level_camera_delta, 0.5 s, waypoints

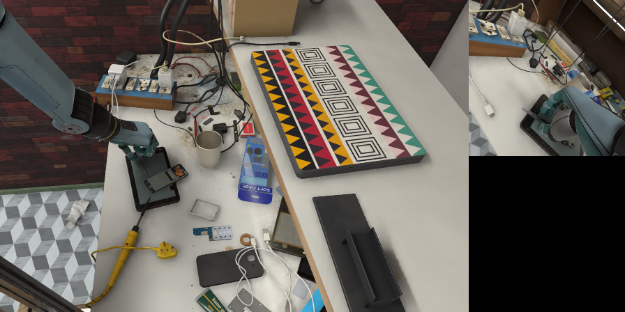R -202 725 613, 0 100 0, 87 0 49, 17, tips 15 31 125, 23 63 126, 6 63 125, -10 40 66, -21 39 60. Camera 1521, 5 76 65, 100 -6 0

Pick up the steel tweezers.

R501516500500500500499t500500500i500500500m500500500r500500500l500500500
